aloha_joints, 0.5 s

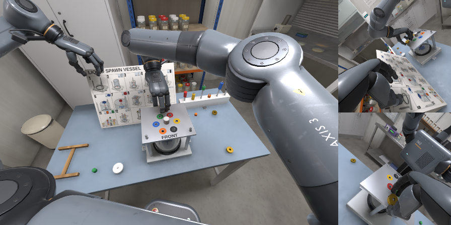R joints 113 6 -92 51 146 -115 -137, 466 102 198, -7 -3 -100, -90 -43 7, 34, tips 16 21 124, 26 72 125, 6 72 124, -13 40 66. L joints 62 95 -57 70 -44 88 102, 523 421 281, 0 0 -100, -34 94 0, 40, tips 16 -18 123, 26 -75 125, 6 -75 125, -13 -40 67. Torso joints 587. Base. Head 10 48. Camera 128 14 540, 66 12 -74, 18 -98 0
[1.079, 1.666, -0.996, 1.218, -0.761, 1.540, 1.786, 0.42, 0.016, -0.018, 0.123, 0.026, -0.075, 0.125, 0.006, -0.075, 0.125, -0.013, -0.040, 0.067, 1.972, 0.102, -1.601, 0.889, 2.552, -2.014, -2.393, 0.36, 0.016, 0.021, 0.124, 0.026, 0.072, 0.125, 0.006, 0.072, 0.124, -0.013, 0.040, 0.066, 0.587, 0.000, 0.000, 0.000, 0.179, 0.839]

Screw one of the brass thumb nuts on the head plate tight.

[1.077, 1.668, -0.996, 1.218, -0.759, 1.540, 1.785, 0.42, 0.017, -0.018, 0.123, 0.026, -0.075, 0.125, 0.006, -0.075, 0.125, -0.013, -0.040, 0.067, 2.001, 0.084, -1.644, 0.873, 2.574, -2.018, -2.448, 0.30, 0.016, 0.025, 0.124, 0.025, 0.068, 0.125, 0.006, 0.069, 0.124, -0.013, 0.040, 0.066, 0.587, 0.000, 0.000, 0.000, 0.179, 0.839]
